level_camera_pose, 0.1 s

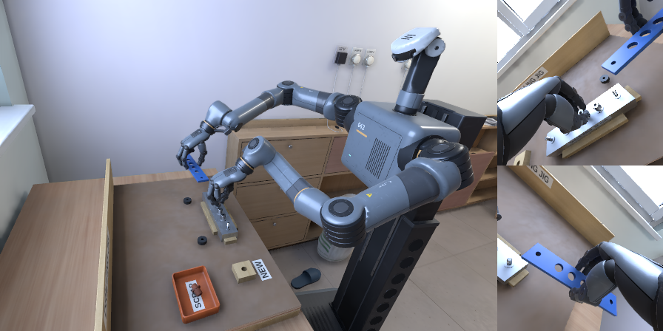R -157 501 934, -1 100 -1, -87 -1 -49, 36, tips 16 20 123, 26 73 125, 6 73 124, -14 43 56. L -37 535 762, -6 100 -2, 92 7 38, 6, tips 17 -37 123, 25 -60 124, 6 -59 124, -14 -43 56. Base. Camera 637, 5 46 89, 99 -12 0
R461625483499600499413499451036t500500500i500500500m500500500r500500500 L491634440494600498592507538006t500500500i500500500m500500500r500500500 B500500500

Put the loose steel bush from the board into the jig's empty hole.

R461625483499600499413499451022t501515497i499493498m500494498 L491635440494600498592507538000t502486495i499508497m500508497
